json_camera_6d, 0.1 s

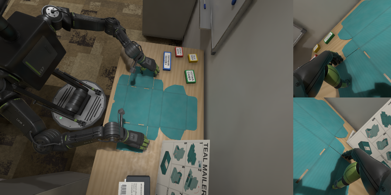R -56 226 848, -8 42 90, 99 15 2, 96, tips 15 -9 124, 21 103 125, 4 102 125, -12 103 122, -28 102 103. L 11 -151 1003, -8 32 94, -99 -16 -3, 67, tips 15 -7 124, 21 -89 125, 4 -88 125, -12 -88 122, -27 -90 109. Base. Camera 1689, 4 -37 -93
{"right": {"position": [-0.056, 0.226, 0.848], "rotation": [0.126, -0.895, 0.427, 0.989, 0.149, 0.020], "gripper": 0.096, "thumb": [0.015, -0.009, 0.124], "index": [0.021, 0.103, 0.125], "middle": [0.004, 0.102, 0.125], "ring": [-0.012, 0.103, 0.122], "little": [-0.028, 0.102, 0.103]}, "left": {"position": [0.011, -0.151, 1.003], "rotation": [-0.137, 0.934, -0.331, -0.987, -0.157, -0.034], "gripper": 0.067, "thumb": [0.015, -0.007, 0.124], "index": [0.021, -0.089, 0.125], "middle": [0.004, -0.088, 0.125], "ring": [-0.012, -0.088, 0.122], "little": [-0.027, -0.090, 0.109]}, "base": [0.000, 0.000, 0.000]}

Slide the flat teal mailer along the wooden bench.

{"right": {"position": [-0.060, 0.224, 0.850], "rotation": [0.123, -0.896, 0.426, 0.989, 0.148, 0.026], "gripper": 0.096, "thumb": [0.015, -0.009, 0.124], "index": [0.021, 0.103, 0.125], "middle": [0.004, 0.101, 0.126], "ring": [-0.013, 0.104, 0.122], "little": [-0.028, 0.102, 0.103]}, "left": {"position": [0.007, -0.154, 1.004], "rotation": [-0.136, 0.935, -0.327, -0.987, -0.157, -0.040], "gripper": 0.066, "thumb": [0.015, -0.006, 0.124], "index": [0.021, -0.087, 0.126], "middle": [0.004, -0.088, 0.125], "ring": [-0.012, -0.088, 0.122], "little": [-0.027, -0.090, 0.109]}, "base": [-0.034, -0.008, 0.043]}
